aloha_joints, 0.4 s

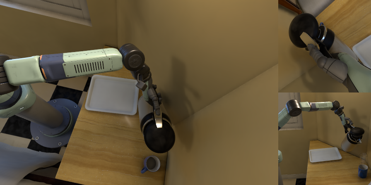R joints -35 51 48 58 112 -60 16, 517 621 399, 58 74 -34, 15 -51 -85, 0, tips 95 69 73, 23 58 95, 5 49 88, -20 134 107, -24 37 54. Camera 613 348 983, -27 30 -92, 55 83 11
[-0.604, 0.893, 0.845, 1.007, 1.960, -1.040, 0.288, 0.00, 0.095, 0.069, 0.073, 0.023, 0.058, 0.095, 0.005, 0.049, 0.088, -0.020, 0.134, 0.107, -0.024, 0.037, 0.054]

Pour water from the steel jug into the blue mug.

[-0.562, 0.907, 0.875, 0.995, 1.995, -1.028, 0.233, 0.00, 0.073, 0.086, 0.074, 0.022, 0.053, 0.091, 0.005, 0.043, 0.081, -0.011, 0.140, 0.102, -0.024, 0.037, 0.054]
